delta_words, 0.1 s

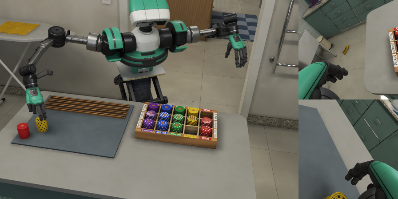R -515 946 1285, 0 100 0, 43 0 -90, 70, tips 15 4 124, 24 89 125, 6 89 125, -10 40 66, -22 39 60. L 465 764 1549, 0 100 0, -35 0 94, 96, tips 15 12 123, 21 -106 124, 4 -106 125, -13 -107 122, -28 -104 102. Base. Camera 1057, 1 55 83, 100 -2 0

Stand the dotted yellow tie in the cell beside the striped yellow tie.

R left 9 down 12 tipaway 0 close 1t500501500i500500500m500500500r500500499l500500500 L right 0 B500500500
